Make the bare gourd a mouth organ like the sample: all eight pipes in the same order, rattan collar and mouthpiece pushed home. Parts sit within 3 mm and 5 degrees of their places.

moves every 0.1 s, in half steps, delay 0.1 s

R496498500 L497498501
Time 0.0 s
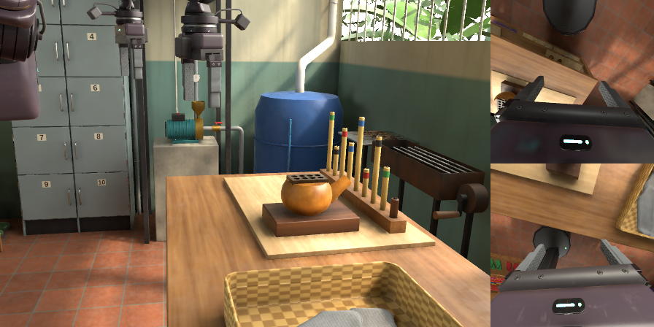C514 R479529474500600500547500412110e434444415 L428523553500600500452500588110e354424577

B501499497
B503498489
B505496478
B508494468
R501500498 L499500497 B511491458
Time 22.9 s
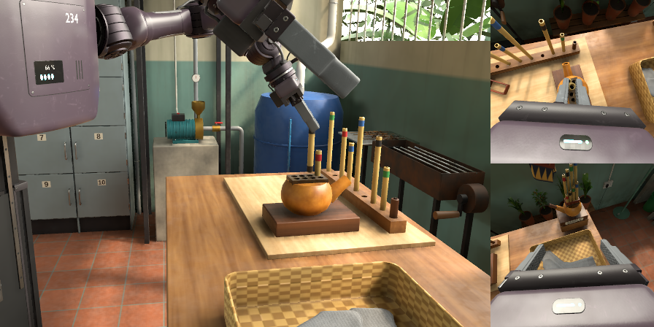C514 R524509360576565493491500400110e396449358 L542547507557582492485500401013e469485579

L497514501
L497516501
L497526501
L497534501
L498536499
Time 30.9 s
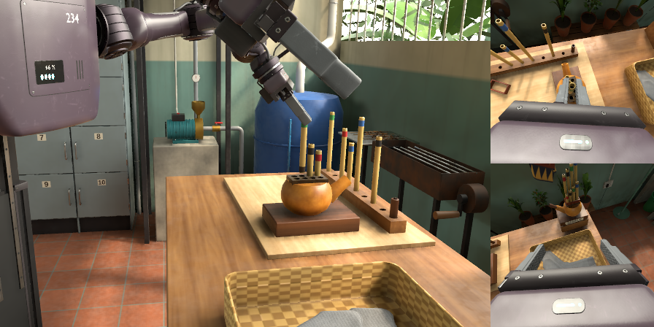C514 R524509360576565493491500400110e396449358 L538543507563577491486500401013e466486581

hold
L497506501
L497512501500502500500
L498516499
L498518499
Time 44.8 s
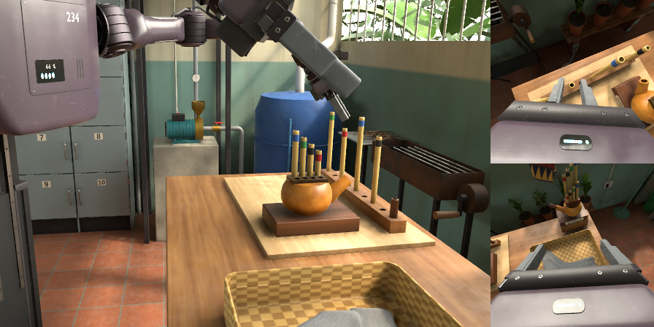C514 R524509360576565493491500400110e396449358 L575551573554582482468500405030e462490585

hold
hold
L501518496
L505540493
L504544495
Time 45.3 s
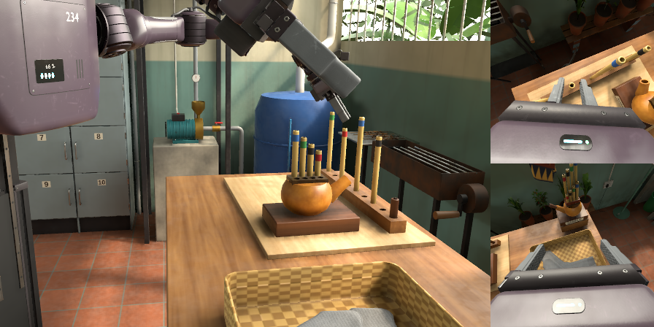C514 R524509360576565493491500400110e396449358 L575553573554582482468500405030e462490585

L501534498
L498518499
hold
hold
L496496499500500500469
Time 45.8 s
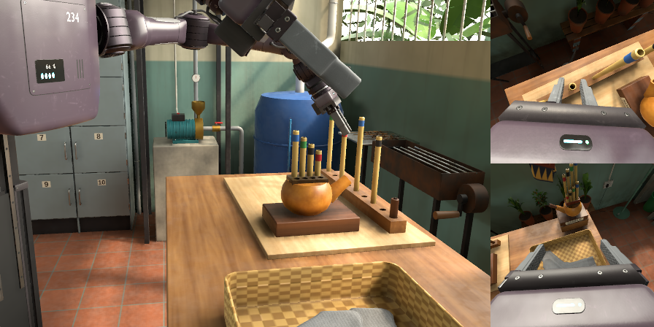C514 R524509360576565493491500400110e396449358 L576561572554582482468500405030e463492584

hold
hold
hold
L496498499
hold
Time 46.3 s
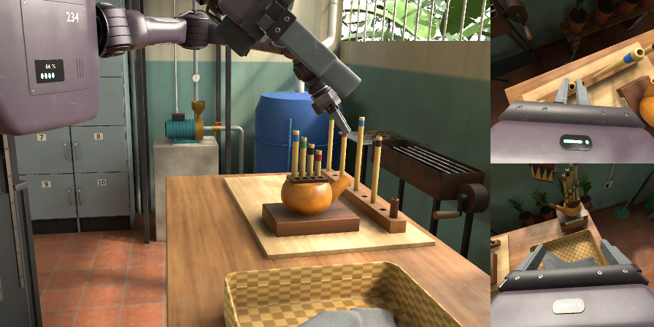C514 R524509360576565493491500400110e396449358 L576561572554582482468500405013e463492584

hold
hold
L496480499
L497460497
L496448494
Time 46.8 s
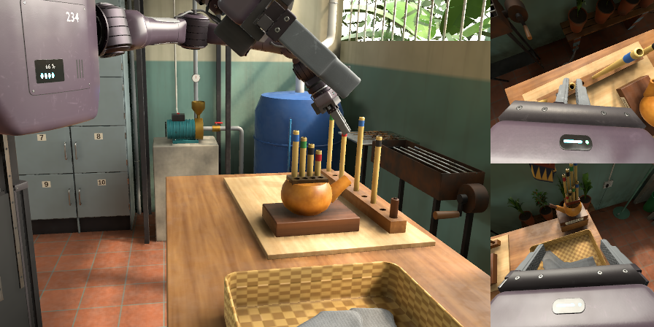C514 R524509360576565493491500400110e396449358 L576560572554582482468500405013e463492584

L488448487
L470446465
L452444446
L444442434
L441442429
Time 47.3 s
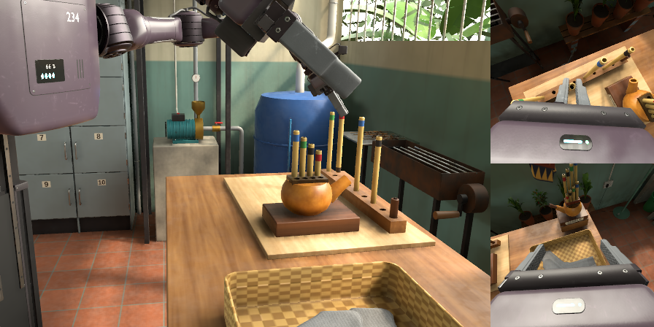C514 R524509360576565493491500400110e396449358 L570546565554582482468500405013e458491587

L440444426
L439446428
L439446430
L437444429
L436444431
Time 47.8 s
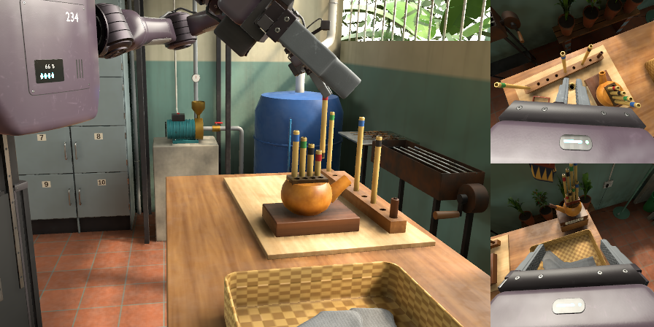C514 R524509360576565493491500400110e396449358 L553529544555582482468500405013e452492590

L438446436
L455460453
L474478473
Re506500502 L482486480e506484496
L483486483e500480496
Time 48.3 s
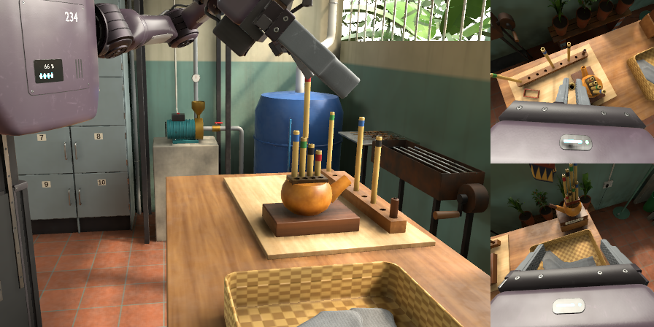C514 R524509360576565493491500400110e396449358 L542519532554582482468500405013e453490589

L483480483e499476497
L480480484e499476497
L480482484e499476497
L482486485e499478497
L473478471e500466494
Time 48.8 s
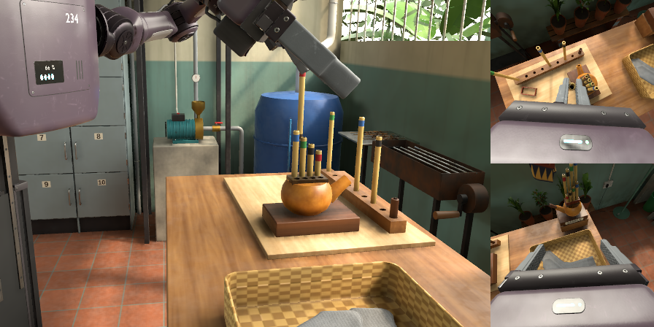C514 R524509360576565493491500400110e396449358 L538516528554582482468500405013e453486589

L456462447e502446488
L447460425e510432478
L453476410e523434468
L474502403e535440458
L501526406
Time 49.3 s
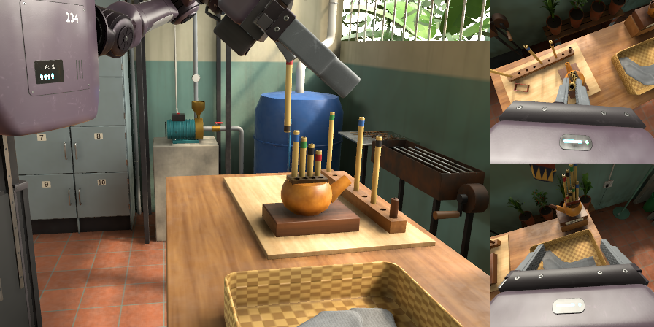C514 R523509360576565493491500400110e396449358 L527508510554582482469500405013e457469582

L529548428
L551562459
L563566496e537522482
L567560525e526540499
L560550540e516544508
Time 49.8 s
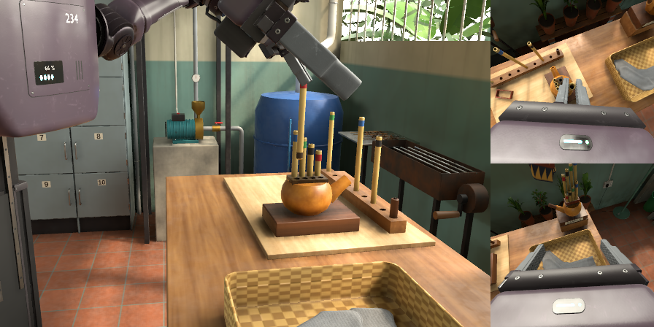C514 R524509360576565493491500400110e396449358 L536522496554582482468500405013e466465575

L545536538e510536508
L528520528
L512506513
L501500503
hold
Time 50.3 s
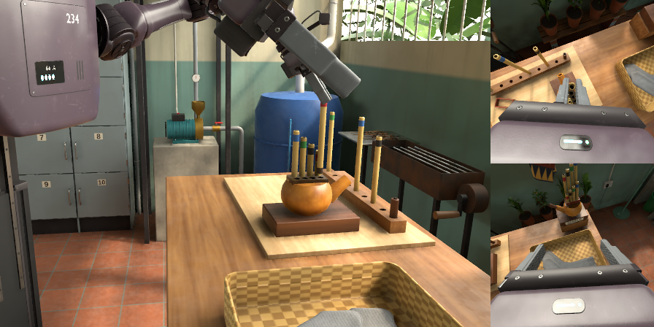C514 R524509360576565493491500400110e396449358 L548531503554582482468500405013e467473577

hold
hold
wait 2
L500504500
L499512502
L497516501e510516497
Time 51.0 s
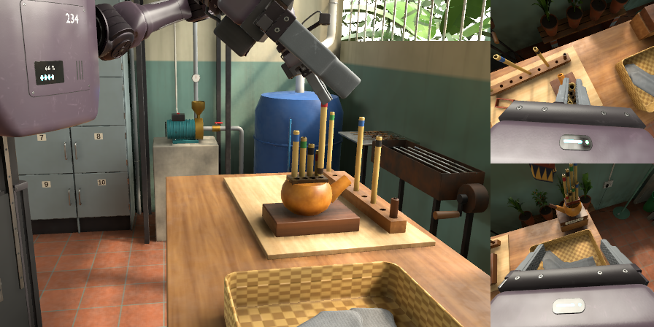C514 R524509360576565493491500400110e396449358 L548531503554582482468500405013e467473577

L497518501
L497526501
L497534501
L497536501
L496534500
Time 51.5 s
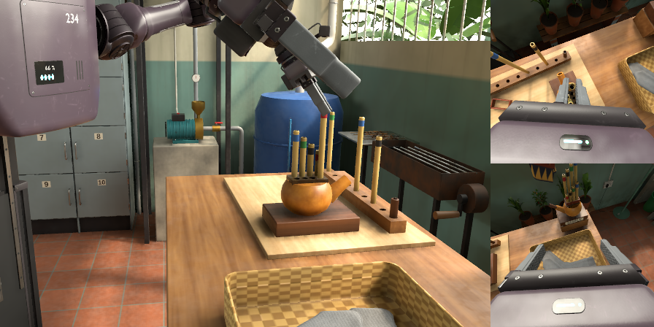C514 R524509360576565493491500400110e396449358 L548538504554582482468500405013e468477577

L496520499
hold
L498500499
L497500501500500500500
L497500501500500500510
hold
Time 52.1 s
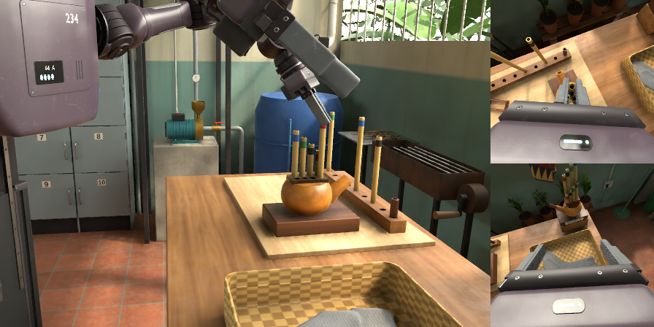C514 R524509360576565493491500400110e396449358 L548543504554582482468500405013e468479578

hold
hold
hold
hold
hold
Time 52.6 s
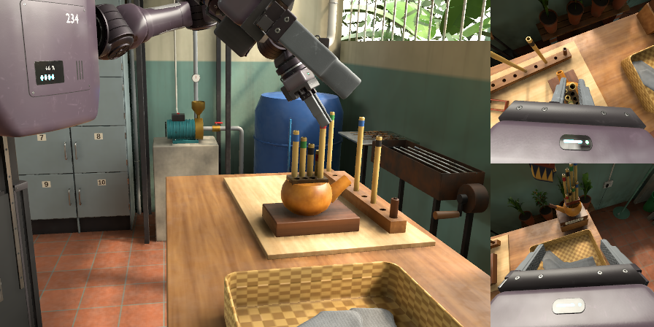C514 R524509360576565493491500400110e396449358 L548543504554582482468500405023e468479578

hold
L498472499
L504450501500500500507
L525448514
L547458528
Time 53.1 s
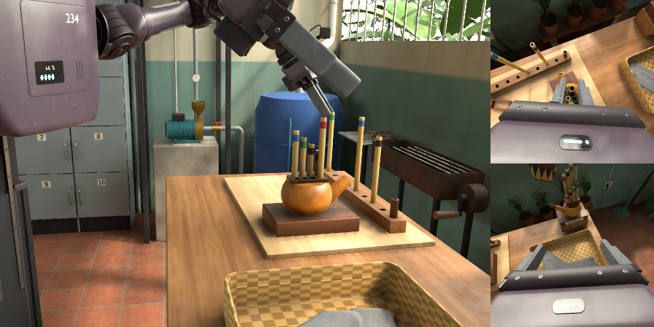C514 R524509360576565493491500400110e396449358 L549537504554582482468500405023e468478577

L567482538500496496500
L576508541499492491500
L576528543497490490500
L574538543496490488500
L569544543497492490500
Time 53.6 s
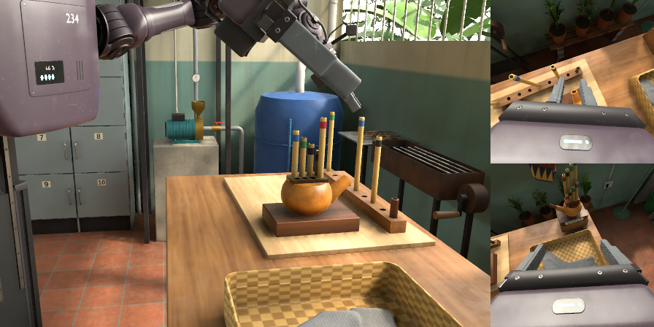C514 R524509360576565493491500400110e396449358 L569537515559579484474500403030e471478575

L564542541
L553534530
L538526523
L519514511
L505502504
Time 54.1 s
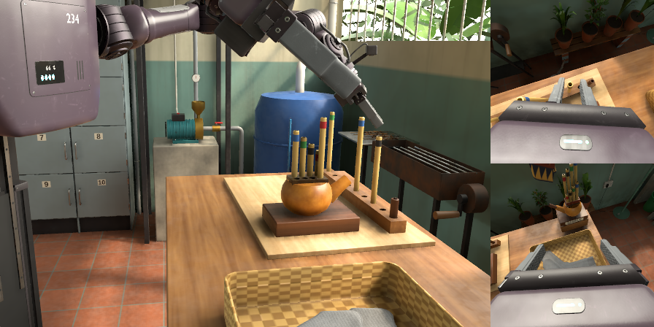C514 R524509360576565493491500400110e396449358 L584547524562577485476500403030e476481571

hold
L496498500
hold
hold
L503520497
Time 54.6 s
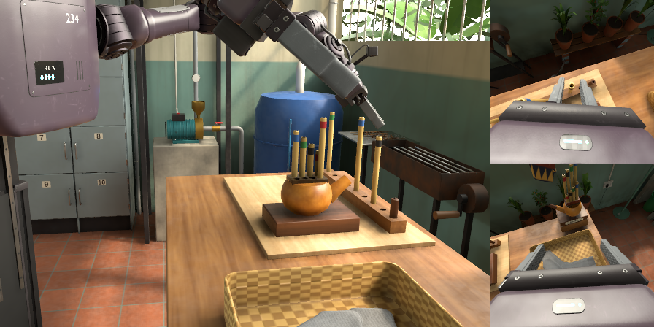C514 R524509360576565493491500400110e396449358 L584547524562577485476500403030e476481571

L508540496
L505544498
L501536498
L497520501501498498500
hold
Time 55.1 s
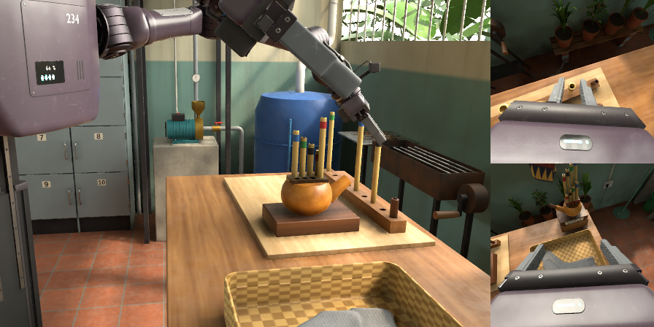C514 R524509360576565493491500400110e396449358 L586557523562577485476500403030e478484569

hold
L496496499500500500470
hold
L498498499
hold
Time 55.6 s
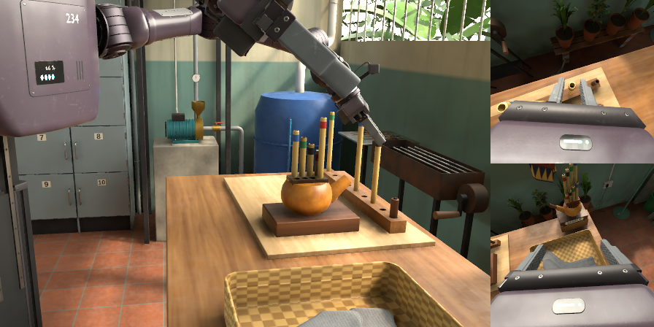C514 R524509360576565493491500400110e396449358 L586557523563577486477500403025e478484569

hold
hold
hold
hold
L498480499
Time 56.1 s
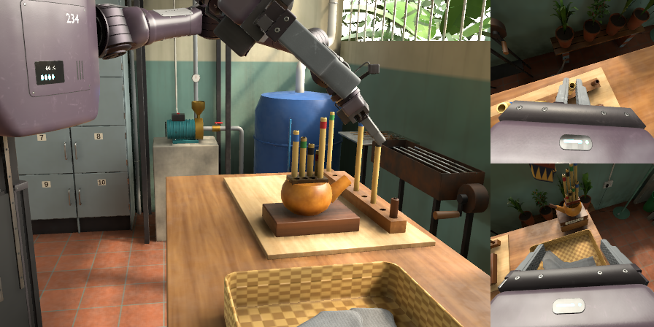C514 R524509360576565493491500400110e396449358 L586557523563577485477500403013e478484569

L498462499
L494448498
L489442494
L475432480
L459424461
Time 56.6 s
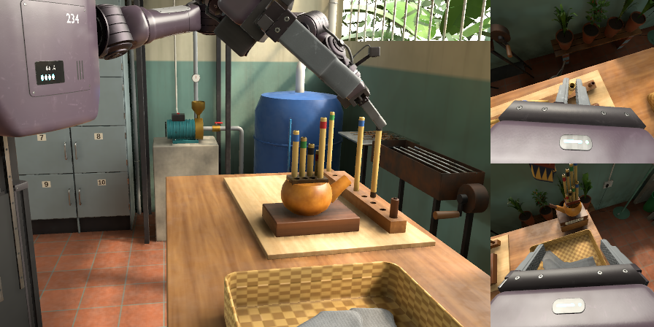C514 R524509360576565493491500400110e396449358 L585545522563577485477500403013e477482570

L446428446e494474498
L440438437e496468492
L436448431
L434454431
L428458435
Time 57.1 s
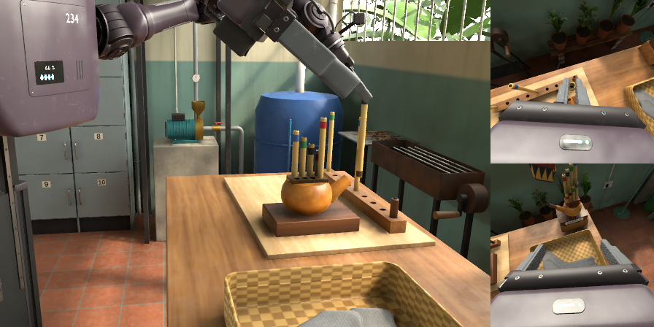C514 R524509360576565493491500400110e396449358 L570528506563576486477501403013e474475571

L422462439
L412472454
L407486476
L417502505
L438516530e471518536
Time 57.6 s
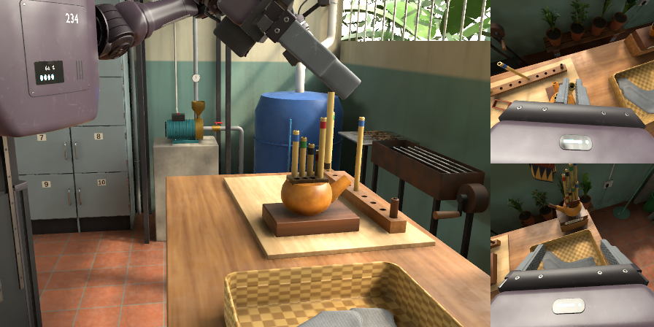C514 R524509360576565493491500400110e396449358 L545521495563576486477501403013e472472572

L473526543
L502526539
L510516525
hold
L498498499
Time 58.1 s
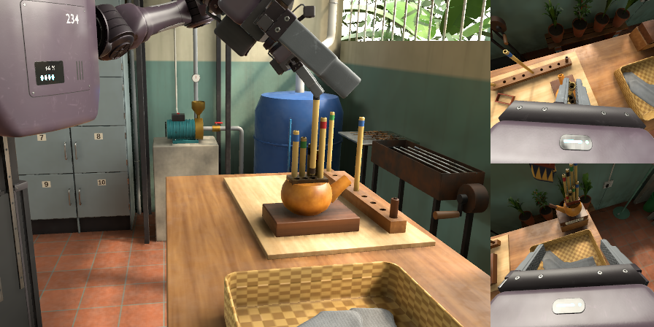C514 R524509360576565493491500400110e396450358 L543527503562577485477500403013e467477579

hold
hold
hold
hold
hold
hold
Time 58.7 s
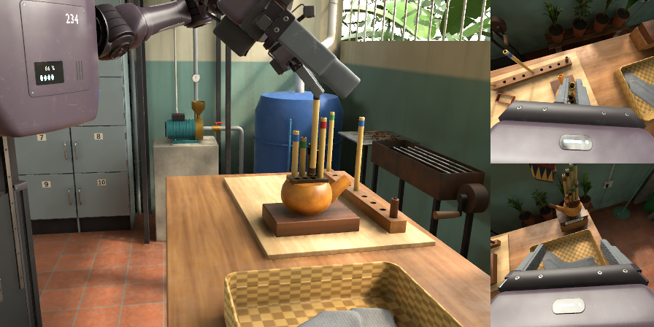C514 R524509360576565493491500400110e396450358 L543527503563577486477500403013e467477579

L497498501
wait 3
L497506501
L497514501
L497516501
L497518501
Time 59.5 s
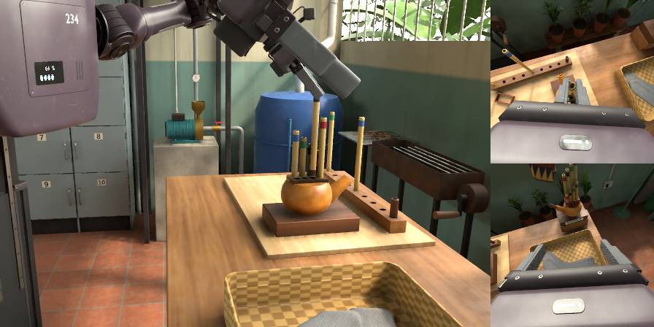C514 R524509360576565493491500400110e396449358 L543528503563577486477501403013e467478579

L497526501
L497534501
L497536501
L497534501
L497520501
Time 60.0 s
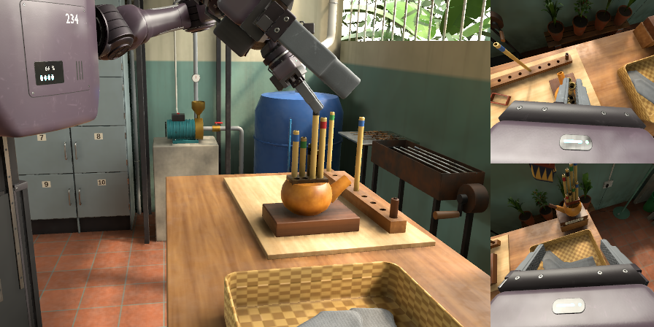C514 R524509360576565493491500400110e396449358 L543536503563577485477500403013e467481580

hold
hold
L497502501500500500510
hold
hold
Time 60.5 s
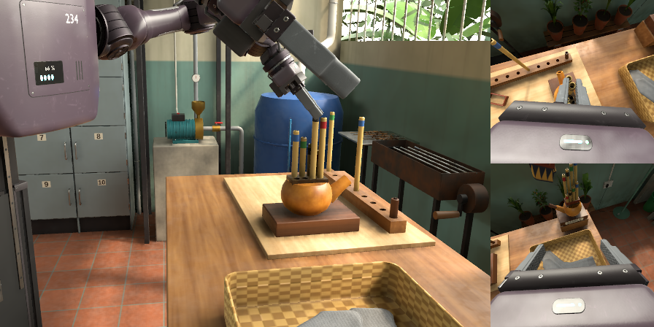C514 R524509360576565493491500400110e396449358 L543539503563576485477500403013e467482580

hold
hold
L498498499
hold
hold
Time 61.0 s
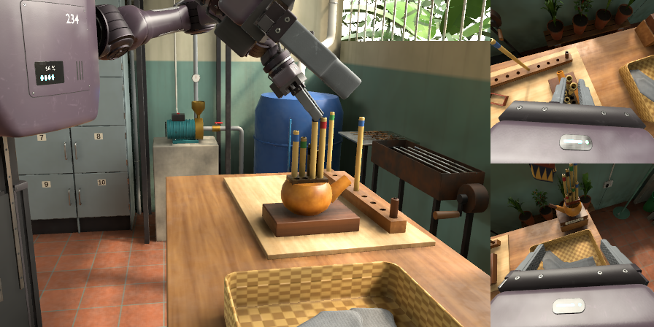C514 R524509360576565493491500400110e396450358 L543539503563577485477500403023e467482580

hold
hold
hold
hold
hold
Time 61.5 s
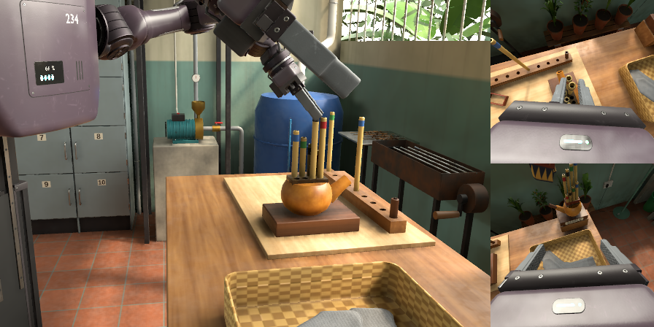C514 R524509360576565493491500400110e396449358 L543539503563577485477500403023e467482580

L499472504
L500448513500500500507
L509444540
L516456570
L522466589
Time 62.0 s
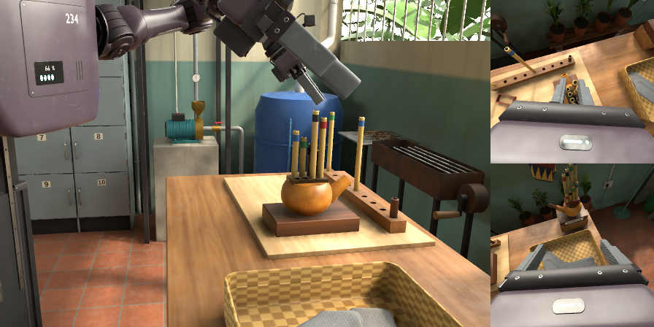C514 R524509360576565493491500400110e396449358 L545530509563577485477500403023e464482582

L525480599
L526492602500496500500
L526506602500492500500
L527516600501490498500
L525524599501490498500
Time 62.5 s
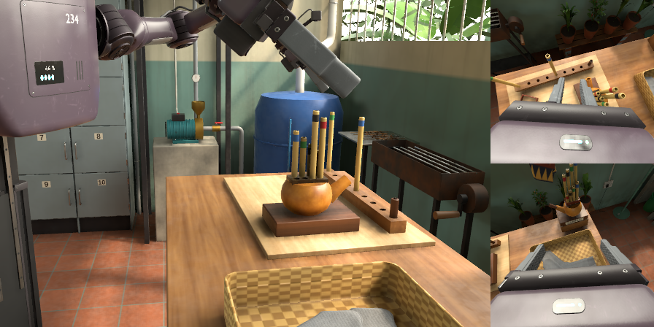C514 R524509360576565493491500400110e396450358 L552527537563577487480500402030e453491589

L525528599500488500500
L526530597500488500500
L526528595501488498500
L526524597501488498500
L525520599
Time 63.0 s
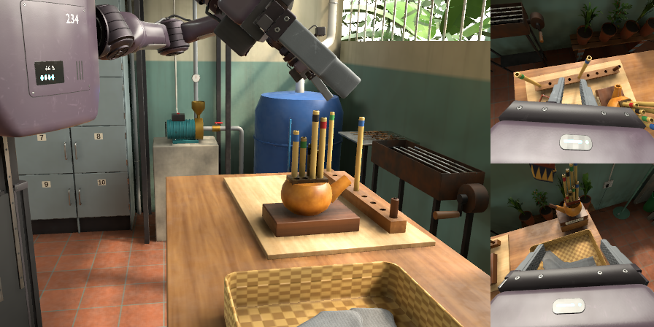C514 R524509360576565493491500400110e396450358 L560536564564577494491500400030e447497592

L525518599502496501500
L525516599
L525516593
L520516578
L512512558
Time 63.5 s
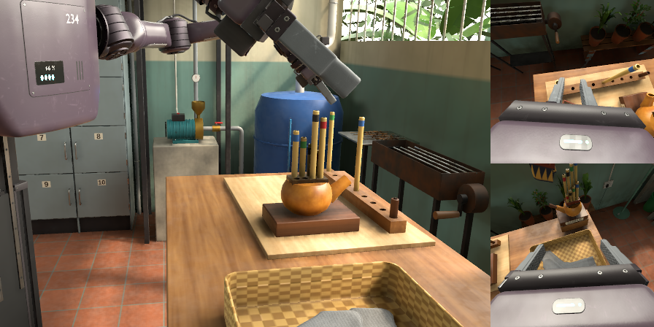C514 R524509360576565493491500400110e396450358 L568542591564577496494500400030e449496592

L505504532
L498500510
hold
hold
hold
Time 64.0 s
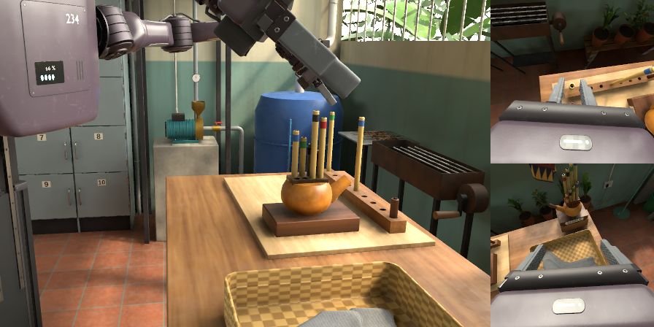C514 R524509360576565493491500400110e396450358 L569543598564577496494500400030e451495591

hold
hold
hold
L495494496
hold
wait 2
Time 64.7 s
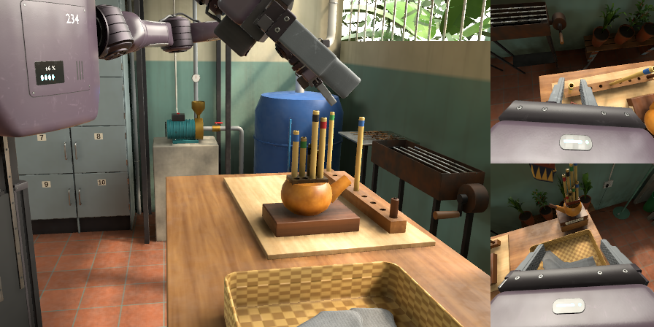C514 R524509360576565493491500400110e396450358 L569543597564577496494500400030e451495591

L503520499
L508540496
L505544498
L501534498499500497500
L496518499
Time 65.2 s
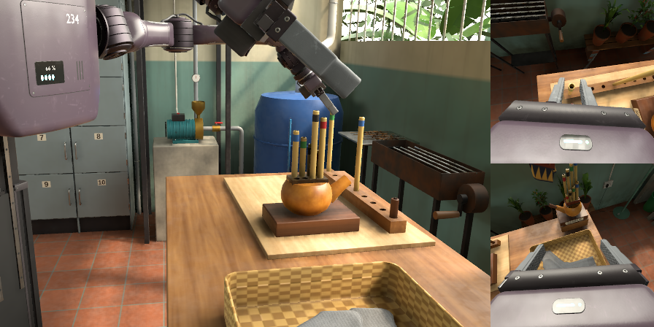C514 R524509360576565493491500400110e396450358 L571551597564577496494500400030e452495590

hold
hold
L496498499500500500470
hold
hold
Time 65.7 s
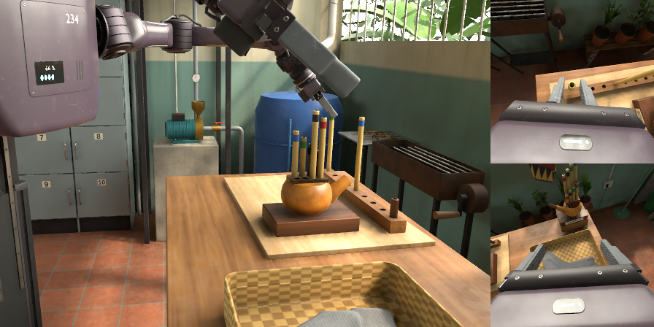C514 R524509360576565493491500400110e396450358 L571553597564576496494500400030e451495591

L498498499
hold
hold
hold
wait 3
L497478497
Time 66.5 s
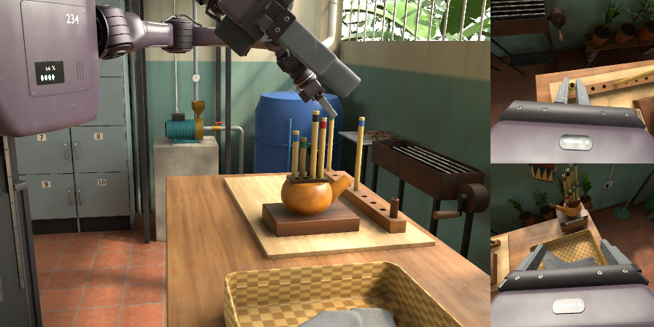C514 R524509360576565493491500400110e396450358 L571553597564576496494500400013e451495591

L497458497
L494450493
L491446484
L481444459
L474444433
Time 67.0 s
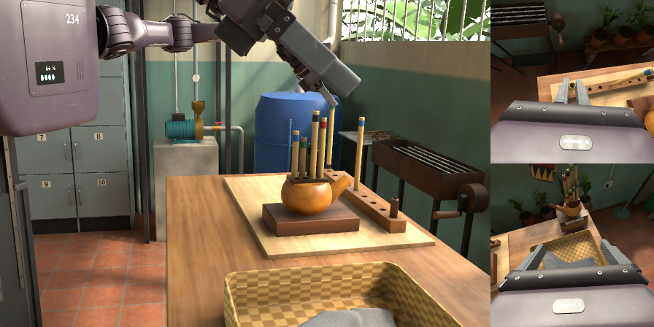C514 R524509360576565493491500400110e396450358 L570543596565576496494500400013e451495591

L467444417
L465444412500502500500
L465446412500504500500
L465446410499506502500
L467444411499506502500
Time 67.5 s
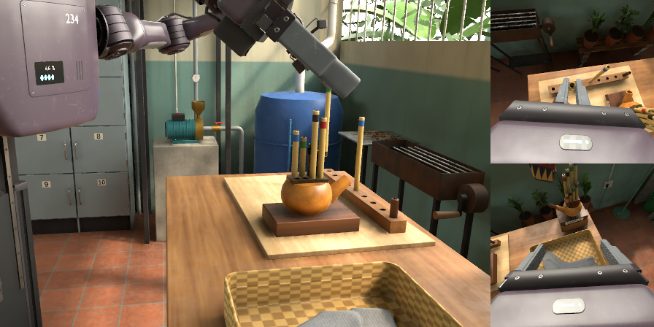C514 R524509360576565493491500400110e396450358 L562529574565576495493500400013e447495592

L465444410500506500500
L465444410500506500500
L466446415
L473458430500504500500
Re506502500 L479470447500504500500e516474491
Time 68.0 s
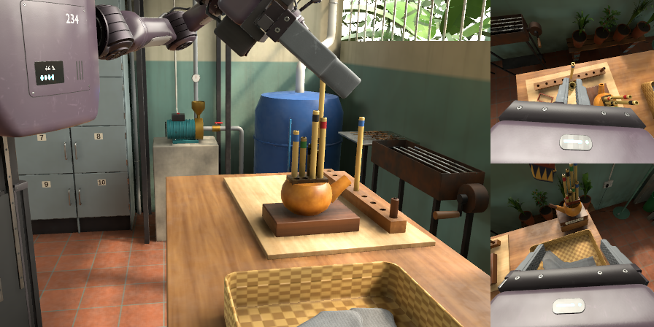C514 R524509360576565493491500400110e396449358 L553514550564576492488500401013e453491590

L481476459499504502500e510468491
L481470459500504500500e507464492
L475464446500504500500e509452488
L469456424500504500500e511438483
L463450411500506500500e514430475
